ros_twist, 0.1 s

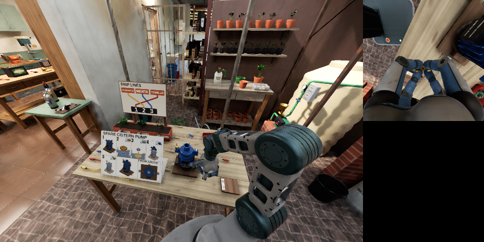R 350 -132 119, 1 0 -100, 73 -68 0, 10, tips 0 -15 156, 13 0 156, 0 15 157, -16 0 157. Base. Camera 23 134 779, 77 -27 -58, -33 -94 0

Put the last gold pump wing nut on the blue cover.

twist: {linear: {x: 0.050, y: 0.004, z: 0.129}, angular: {x: 0.04, y: 0.01, z: 0.71}}
gripper: {position: 0.000}
thumb: {thumb_x: 0.000, thumb_y: 0.000, thumb_z: 0.000}
index: {index_x: 0.000, index_y: 0.000, index_z: 0.000}
middle: {middle_x: 0.000, middle_y: 0.000, middle_z: 0.000}
ring: {ring_x: 0.000, ring_y: 0.000, ring_z: 0.000}
cmd_vel: {linear: {x: 0.000, y: 0.000}, angular: {z: 0.00}}
